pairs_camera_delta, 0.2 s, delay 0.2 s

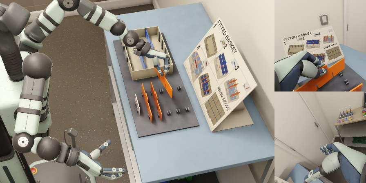R -67 199 1239, 81 -24 53, 45 84 -30, 81, tips 13 -10 103, 18 89 104, 3 90 105, -11 90 102. L 114 -79 1723, 26 94 22, -96 28 -6, 0, tips 13 -31 105, 17 -43 106, 3 -44 104, -11 -39 103. Base. Camera 1432, -2 -65 -76

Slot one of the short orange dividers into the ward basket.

R: position x=+1 y=-1 z=+1 rotation rx=-0.1 ry=+0.0 rz=+0.0 | L: position x=-21 y=-60 z=+53 rotation rx=-0.7 ry=-10.7 rz=-14.2 grip=-1 thumb thumb_x=+1 thumb_y=-7 thumb_z=-2 index index_x=+0 index_y=+5 index_z=-2 middle middle_x=+0 middle_y=+0 middle_z=+0 ring ring_x=+0 ring_y=+2 ring_z=-1 | base forward=+0 left=+0 turn_left=+0.0
